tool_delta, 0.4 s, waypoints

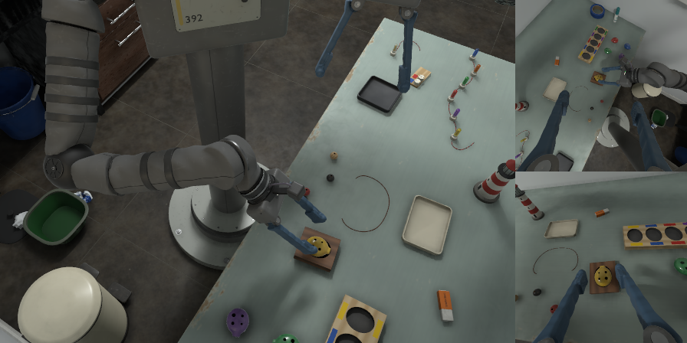R 124 784 337, 67 70 -23, -33 0 -95, 58. L 181 494 493, -13 87 -48, -98 -4 20, 124. Camera 870, 1 85 53, 100 -1 0

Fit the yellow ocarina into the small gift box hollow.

R497500440500500500500 L500500500
